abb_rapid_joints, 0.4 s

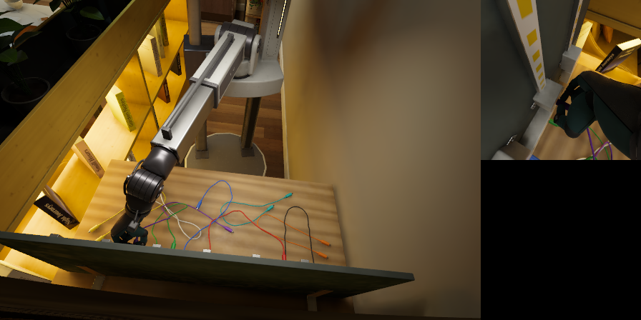R joints 25 88 239 -15 -63 87, 785 -369 156, 44 23 -87, -11 -94 -31, 0, tips 16 38 104, 19 57 103, 7 32 70, -7 28 64, -17 31 56. Torso joints 705. Base. Camera 1011 -160 899, -57 15 -81, 12 99 9
MoveAbsJ [25.3,87.8,239.4,-14.6,-63.2,86.7], vmax, fine, tool0;
g_MoveTo 0.0;
Set_thumb [15.5,37.7,104.1];
Set_index [19.1,56.9,103.0];
Set_middle [6.8,32.0,69.7];
Set_ring [-7.5,28.4,64.1];
Set_little [-16.7,30.5,56.3];
Set_torso [705.0];
Set_base [0.0,0.0,0.0];

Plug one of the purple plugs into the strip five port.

MoveAbsJ [25.3,87.7,235.8,-14.4,-63.0,86.2], vmax, fine, tool0;
Set_thumb [22.0,63.3,83.2];
Set_index [25.2,33.6,82.9];
Set_middle [6.7,31.8,70.3];
Set_ring [-7.7,28.5,62.9];
Set_little [-16.0,30.6,56.8];
Set_base [0.2,0.0,0.0];
